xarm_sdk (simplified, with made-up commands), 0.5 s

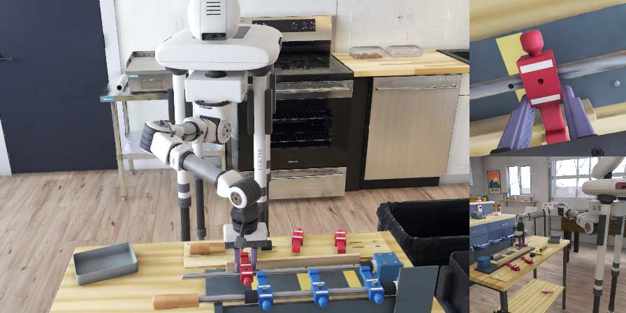R 782 174 882, -5 -1 -100, 20 -98 0, 31. Base. Camera 1898 308 1670, -91 -13 -39, -13 99 -2
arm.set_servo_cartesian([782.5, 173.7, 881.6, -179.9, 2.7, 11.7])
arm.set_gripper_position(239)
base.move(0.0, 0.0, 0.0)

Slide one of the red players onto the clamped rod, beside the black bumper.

arm.set_servo_cartesian([759.7, 286.9, 881.7, -179.7, 2.7, 11.7])
arm.set_gripper_position(163)
base.move(0.0, 0.1, 0.0)
